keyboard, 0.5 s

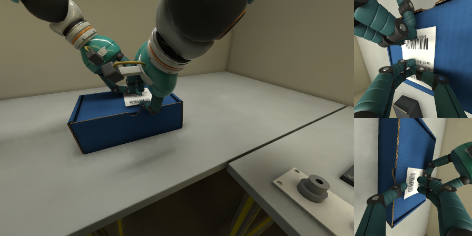R -86 120 300, -48 64 60, -41 -77 49, 20, tips 0 -20 145, 12 17 146, -12 16 146. L -116 133 369, 56 82 16, -79 58 -22, 0, tips 0 2 142, 12 -3 146, -12 -3 146. Base. Head -11 31. Camera 1050, 0 52 85, 100 0 0

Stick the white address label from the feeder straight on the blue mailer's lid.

R> d11 r12 s25 z9 thumb 0 2 0 L> r1
